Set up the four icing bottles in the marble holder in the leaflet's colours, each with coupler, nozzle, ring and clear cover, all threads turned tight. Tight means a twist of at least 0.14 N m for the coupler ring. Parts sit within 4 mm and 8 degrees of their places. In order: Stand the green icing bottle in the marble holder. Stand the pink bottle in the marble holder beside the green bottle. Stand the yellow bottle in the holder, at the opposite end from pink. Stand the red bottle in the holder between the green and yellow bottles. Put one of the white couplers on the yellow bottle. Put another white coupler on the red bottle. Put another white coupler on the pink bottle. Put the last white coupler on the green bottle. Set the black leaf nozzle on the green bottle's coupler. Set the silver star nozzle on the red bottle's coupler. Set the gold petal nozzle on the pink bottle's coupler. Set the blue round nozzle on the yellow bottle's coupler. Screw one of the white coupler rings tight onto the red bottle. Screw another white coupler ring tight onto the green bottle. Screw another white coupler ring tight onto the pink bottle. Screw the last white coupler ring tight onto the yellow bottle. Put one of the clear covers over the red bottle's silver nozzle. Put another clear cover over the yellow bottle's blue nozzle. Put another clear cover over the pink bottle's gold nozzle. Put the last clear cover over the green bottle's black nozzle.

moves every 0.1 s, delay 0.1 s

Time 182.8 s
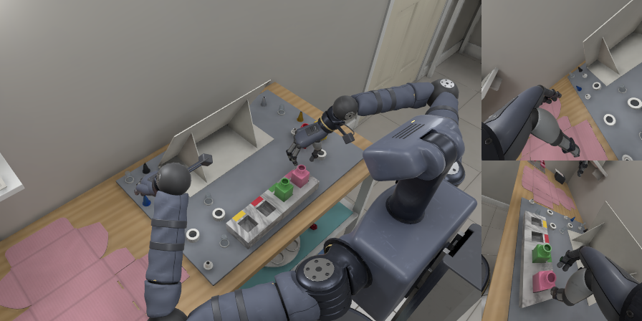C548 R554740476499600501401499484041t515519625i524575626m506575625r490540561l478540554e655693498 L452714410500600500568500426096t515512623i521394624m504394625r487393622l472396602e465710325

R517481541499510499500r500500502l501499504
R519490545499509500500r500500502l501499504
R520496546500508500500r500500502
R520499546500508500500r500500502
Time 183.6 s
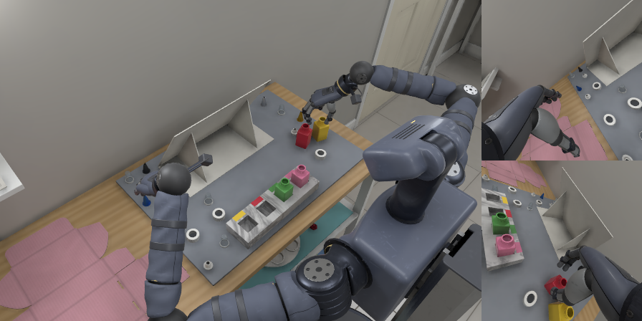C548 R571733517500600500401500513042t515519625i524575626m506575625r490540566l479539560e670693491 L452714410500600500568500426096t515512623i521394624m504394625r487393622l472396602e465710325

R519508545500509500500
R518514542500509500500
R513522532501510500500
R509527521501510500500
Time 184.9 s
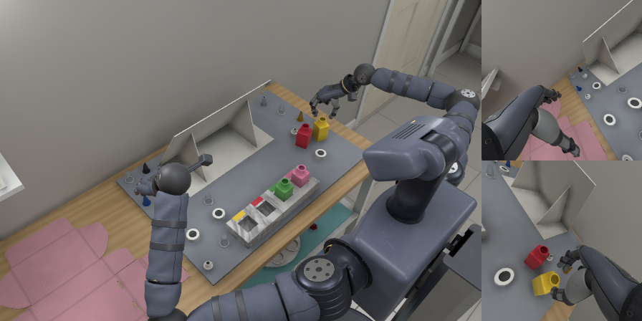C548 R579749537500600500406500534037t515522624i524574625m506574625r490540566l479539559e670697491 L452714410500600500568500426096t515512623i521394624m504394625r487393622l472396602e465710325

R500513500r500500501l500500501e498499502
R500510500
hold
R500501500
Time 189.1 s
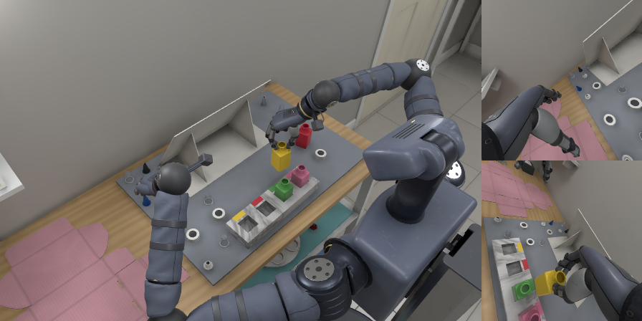C548 R531718465501600500401501512021t515527624i524563625m506563625r490542556l478542551e627675499 L452714410500600499568500426096t515512623i521394624m504394625r487393622l472396602e465710325

R470499454500497501500e451489489
R470504455500497501500e451490485
R471510456499496501500e453496484
R474520461499496500500e457504485
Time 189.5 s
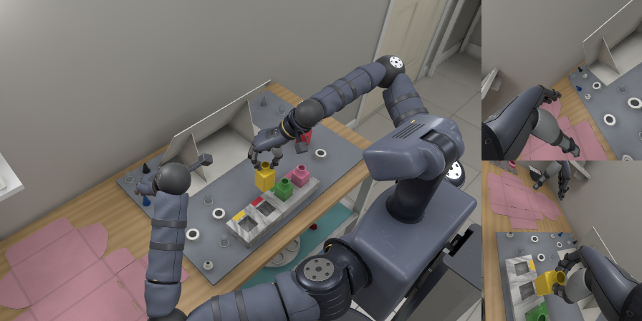C548 R518719444501600500400501508021t515527624i524563625m506563625r490542556l478542551e605670494 L452714410500600499568500426096t515512623i521394624m504394625r487393622l472396602e465710325

R479530469500496500500e464511488
R487538480500497501500e474518493
R493539489500497501500e484521498
R498531496e492517501
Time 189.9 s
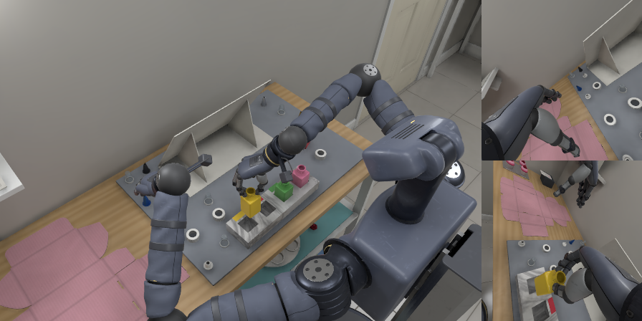C548 R508734430501600500400501501021t515527624i524563625m506563625r490542556l478542551e587677489 L451714410500600500568500426096t515512623i521394624m504394625r487393622l472396602e465710325

R501519500500499500500
R501508500t500516496i499490497r500501500
hold
hold
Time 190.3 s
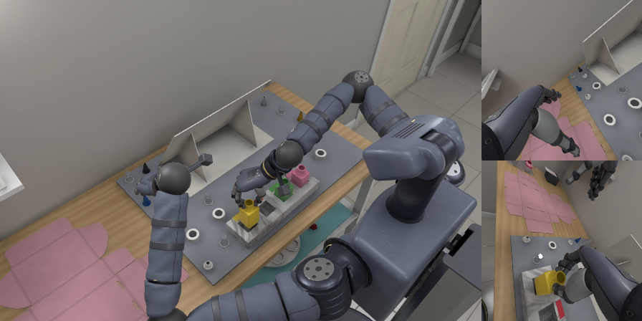C548 R508741429501600500400501500020t515527624i524563625m506563625r490542556l478542551e586680489 L452714410500600499568500426096t515512623i521394624m504394625r487393622l472396602e465710325

hold
R500504500500501502500
R500509499499501503500
R501513499
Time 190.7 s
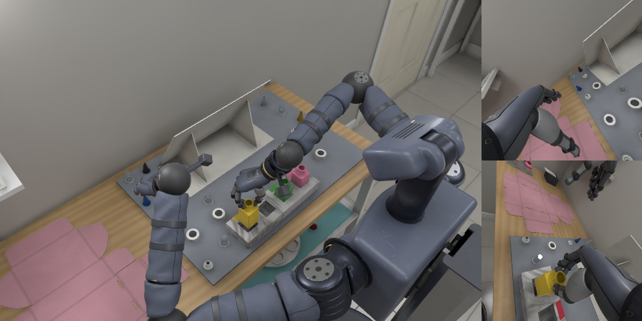C548 R508742429499600500400499500020t513527624i524562625m506563625r490543556l478542551e586680489 L452714410500600500568500426096t515512623i521394624m504394625r487393622l472396602e465710325

R500515500
R500515500
R500513500
R501511500
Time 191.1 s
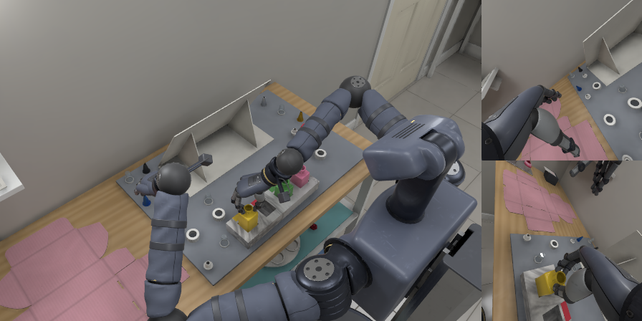C548 R508748429498600499400498501020t513527624i524562625m506563625r490543556l478542551e586685490 L452714410500600500568500426096t515512623i521394624m504394625r487393622l472396602e465710325

R501508500t503516496
R500504500
hold
hold
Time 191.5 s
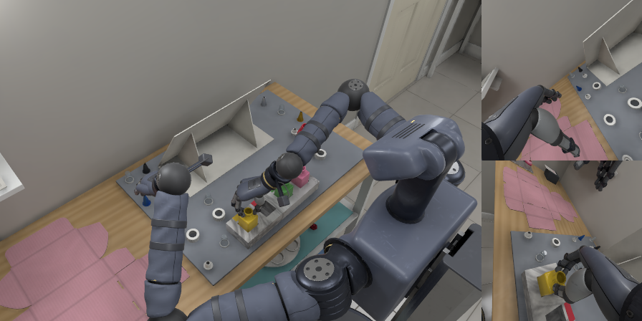C548 R508752429498600499400498501020t514527624i524562625m506563625r490543556l478542551e585688490 L452714410500600500568500426096t515512623i521394624m504394625r487393622l472396602e465710325

hold
R500501500500501500500t501508498i499495499m500497499
Rt500501500i500500501m500500501
Rt500499500i500501500m500502500
R500500500t500498500i500503500m500503500
R500495500t500497499i500504499m500504499
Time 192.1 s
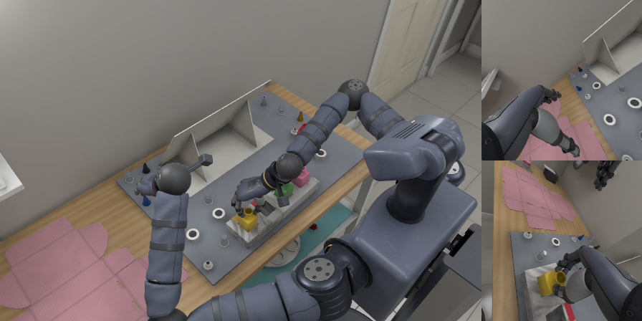C548 R508752429498600499400498501024t513525624i525563626m506564625r490543556l478542551e585688490 L452714410500600500568500426096t515512623i521394624m504394625r487393622l472396602e465710325

R501487502t501493500i500510500m500509500r500499502l500499501e503489500
R507478511t501492500i500510500m500509500r500499504l500499503e513483504
R513473521t501496500i499507500r500499503l500499503e525481509
R520479534500501500500r500499506l501498504
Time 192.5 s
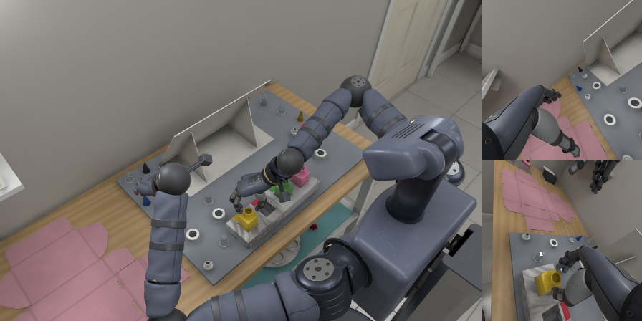C548 R509746431498600499400498501039t514519624i525572626m506573625r490542558l478541552e588684491 L451714410500600500568500426096t515512623i521394624m504394625r487393622l472396602e465710325

R525488544t501501500l501499505
R527495549500501499500r500499505
R528497548500501499500r500500502l500500502
R527498548r500500501l500500501e551502509
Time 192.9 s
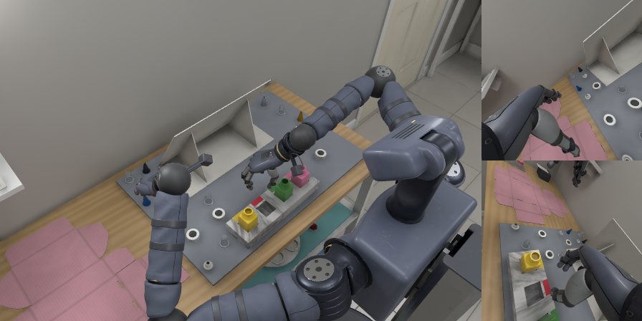C548 R518740449498600499400498503042t515518624i524575625m506575625r490540565l479539558e607681498 L452714410500600500568500426096t515512623i521394624m504394625r487393622l472396602e465710325

R527498547500501499500r500500501e548502505
R527498548e546503502
R527499548
R527499548500501500500
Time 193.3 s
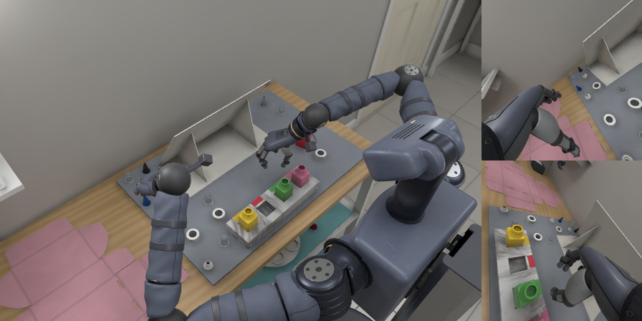C548 R530739470499600499400499504042t515518624i524575625m506575625r490540566l478539559e629683501 L452714410500600500568500426096t515512623i521394624m504394625r487393622l472396602e465710325

R527499548
R527498548501501499500
R527498548501501499500e528506494
R527498548e527503493
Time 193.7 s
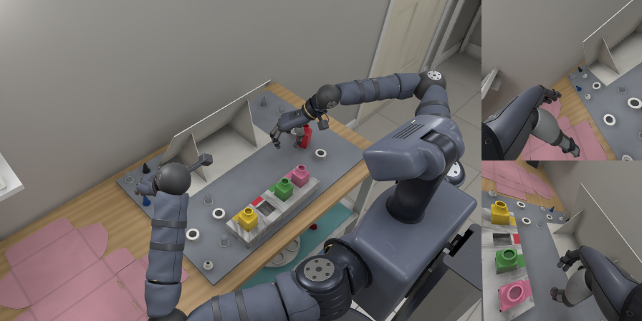C548 R543739494499600500400499505042t515518624i524575625m506575625r490540566l478539559e649687499 L452714410500600500568500426096t515512623i521394624m504394625r487393622l472396602e465710325

R527498548500501500500
R527500548
R527504546500501499500
R524511542
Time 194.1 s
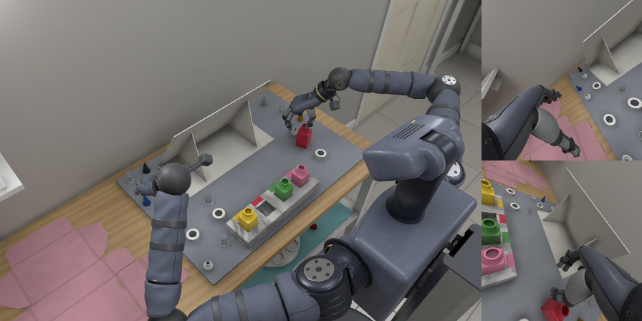C548 R555738515499600499400499507042t515518624i524575625m506575625r490540566l478539559e657690497 L452714410500600500568500426096t515512623i521394624m504394625r487393622l472396602e465710325

R519518534501501499500
R511518520
R505515508501501500500
R501509502
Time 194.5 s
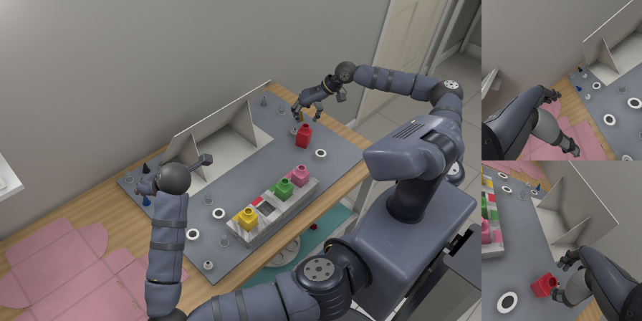C548 R562745528500600500400500508042t515518624i524575625m506575625r490540566l478539559e659694497 L452714410500600499568500426096t515512623i521394624m504394625r487393622l472396602e465710325

hold
hold
hold
R500503500t500502500i500499500m500499500
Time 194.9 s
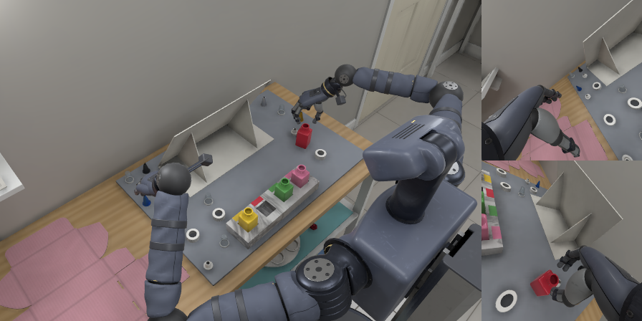C548 R562747528500600500400500508042t515518624i524575625m506575625r490540566l478539559e659694497 L452714410500600500568500426096t515512623i521394624m504394625r487393622l472396602e465710325

R500508500t500508499i500496499m500496499r500500498l501500499
R500513500t500502500i500498500m500499500r500500499l501500500e498501501
R500515500t500508499i500496499m500496499r500500498l500500499e497499501
R500513500t500497501i500501501m500501501r500500501l500500501e498501501
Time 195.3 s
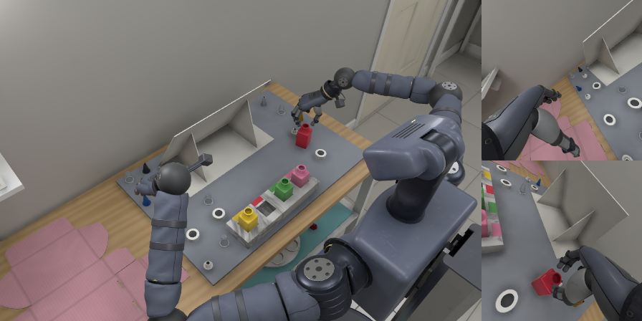C548 R562752528500600500400500508033t515523624i524572625m506572625r490540565l479539559e658694497 L452714410500600500568500426096t515512623i521394624m504394625r487393622l472396602e465710325

R500509500
R500505500
Ri500501500
hold
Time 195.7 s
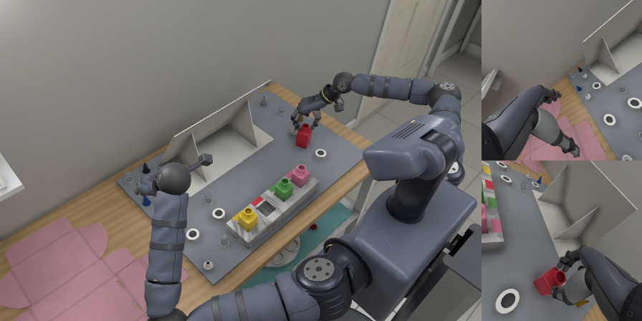C548 R562755528500600500400500508038t515520625i524574626m506573626r490540566l479539559e658695497 L452714410500600500568500426096t515512623i521394624m504394625r487393622l472396602e465710325

hold
Rt500506500i500494500m500494500
hold
Rt500505500i500494500m500494500
Rt500505500i500494500m500494500
Ri500494500m500494500
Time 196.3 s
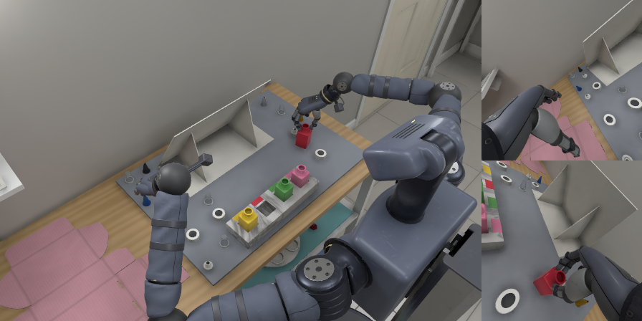C548 R562755528500600500400500508026t515526625i524567626m506567626r490540566l479539559e658695497 L452714410500600500568500426096t515512623i521394624m504394625r487393622l472396602e465710325

Rt500499500m500494500
Rt500505499i499496499m500498499
Rt501513497i499495498m500496497r500500498l500500498
Rt502520494i499493497m500494496r500500497
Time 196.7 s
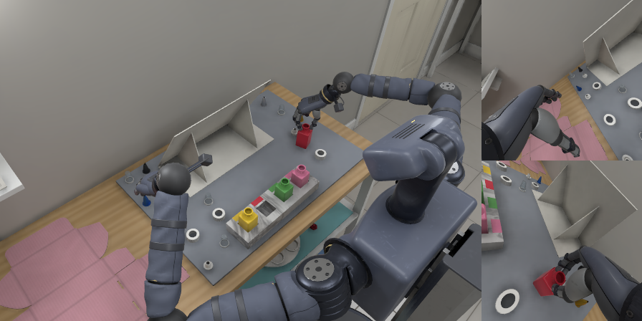C548 R562755528500600500400500508022t515526625i524564626m506563626r490540566l479539559e658695497 L452714410500600500568500426096t515512623i521394624m504394625r487393622l472396602e465710325

Rt502519494i499491497m500492496r500500497l501500497
R500496499m500491497r500500497
R500490499i498490497r500500497l501501498
R500477500500501500500r500500497l500500498
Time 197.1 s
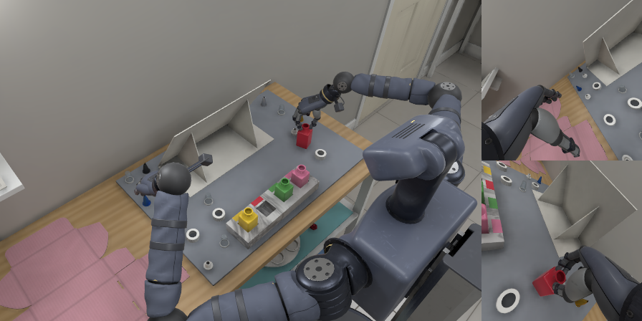C548 R562754528500600500400500508021t515528624i524564626m506564625r490540562l479539556e658695497 L452714410500600499568500426096t515512623i521394624m504394625r487393622l472396602e465710325

R500463500499502500500r500500497l500500498
R499452498500502500500
R498448495500503500500r500501497l500501498
R494449487500504500500e498482499
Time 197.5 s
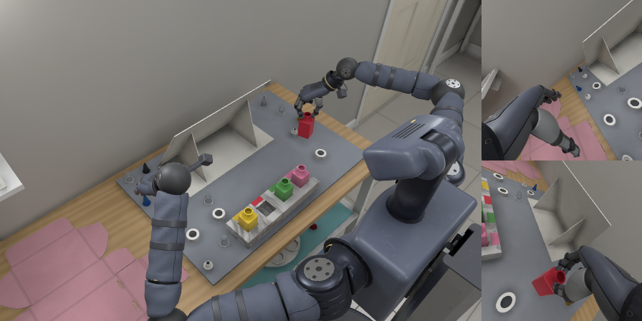C548 R562734527500600500401500512021t515528624i524564626m506564626r490540558l479540553e659690496 L452714410500600499568500426096t515512623i521394624m504394625r487393622l472396602e465710325

R488454475500504500500
R483465464500504500500r500501499l500501499
R479478457500504499500
R476489453500504499500
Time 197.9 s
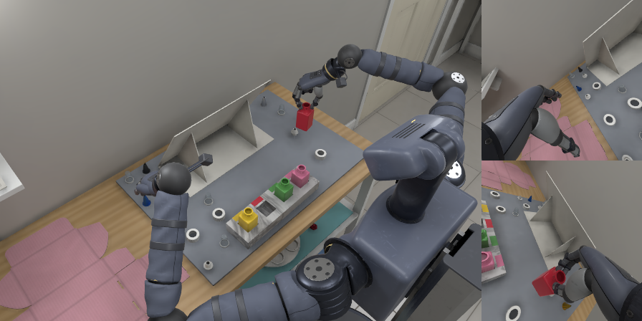C548 R555719513500600500402500518021t515528624i524564626m506564626r490541557l478541552e656683496 L452714410500600499568500426096t515512623i521394624m504394625r487393622l472396602e465710325

R476496451499504500500r499501499l500501499e483487503
R476499450499503500500e481485503
R476499450500503500500e476483503
R476499450500503501500
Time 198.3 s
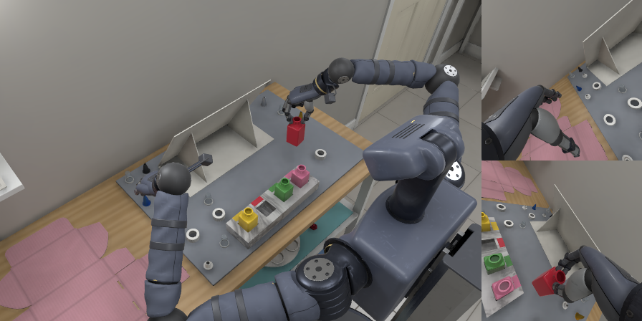C548 R545718491501600500403500523021t515528624i524564626m506564626r490542556l478542551e647677498 L452714410500600499568500426096t515512623i521394624m504394625r487393622l472396602e465710325

R476499450499503501500
R476499450499503500500
R477500450500503500500e458479497
R477502450500504500500
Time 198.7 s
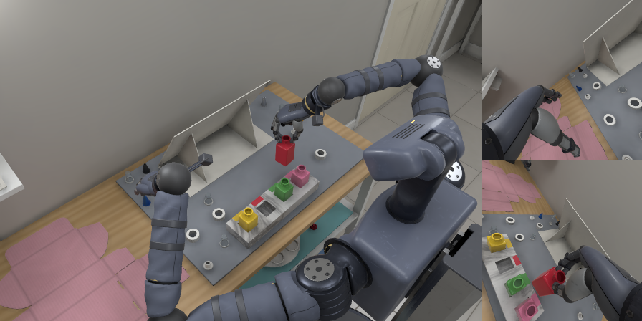C548 R536718471500600500404500527021t515528624i524564626m506564626r490542556l478542551e636672498 L452714410500600499568500426096t515512623i521394624m504394625r487393622l472396602e465710325

R477505451499504500500
R478514455499504500500
R481526462500504500500
R487535472500504500500e460504492
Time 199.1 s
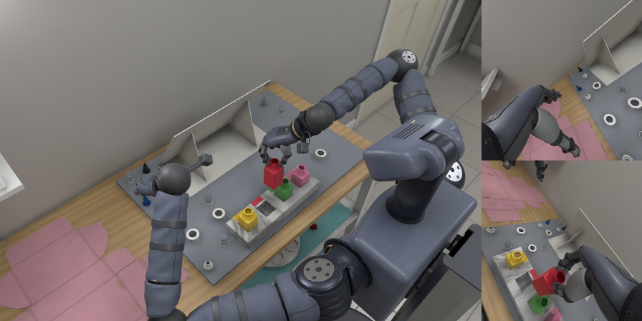C548 R526723451500600500406501533021t515528624i524564626m506564626r490542556l478542551e615665495 L452714410500600499568500426096t515512623i521394624m504394625r487393622l472396602e465710325

R493539483499503501500e470512495
R497535491499503501500e480514499
R499524497e488512500
R500513499e495508501
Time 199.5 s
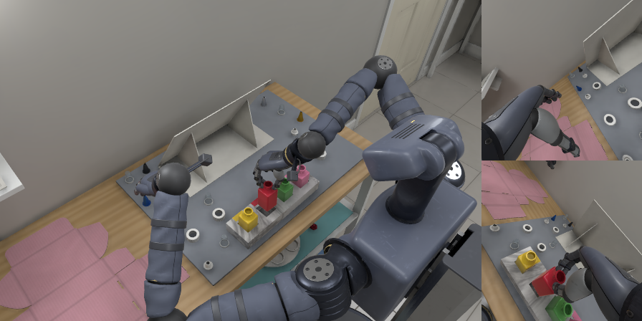C548 R523738444500600499407500538021t515528624i524564626m506564626r490542556l478542551e601669492 L452714410500600499568500426096t515512623i521394624m504394625r487393622l472396602e465710325

R501505500
R501500500501500500500
hold
hold
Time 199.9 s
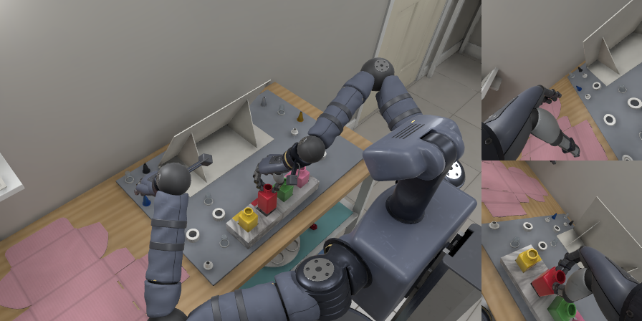C548 R523741444500600500407500538021t515528624i524564626m506564626r490542556l478542551e599671493 L452714410500600500568500426096t515512623i521394624m504394625r487393622l472396602e465710325

R500504500502499501500
R500509500504498502500
R501513500504499501500
R501515500
